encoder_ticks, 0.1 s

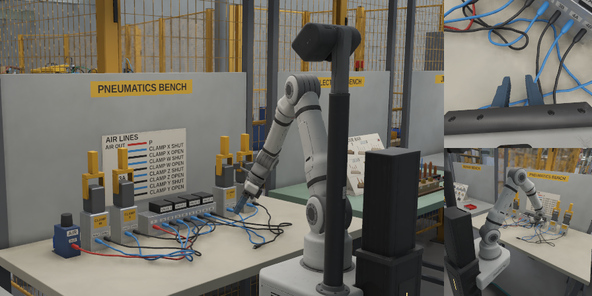R joints 22 22 120 50 37 -108, 552 -84 95, 35 35 -87, 72 -69 1, 24. Torso joints 479. Base. Camera -955 1321 633, 74 -65 -15, -66 -75 0
2293,2299,3408,2614,2466,818,24,479,0,0,2048

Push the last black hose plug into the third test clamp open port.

2310,2288,3433,2582,2518,724,24,479,0,0,2048
